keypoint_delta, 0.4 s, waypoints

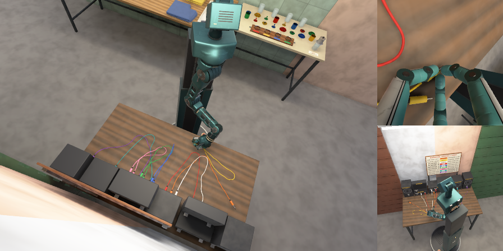R 195 1351 577, -53 82 22, -5 -29 96, 7, tips 0 -12 152, 10 6 151, -11 6 152. Base. Camera 1374, 10 88 47, 99 -11 0

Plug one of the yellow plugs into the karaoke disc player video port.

R516492494488497492489486520t500492501i506503501m495504501 B500500500
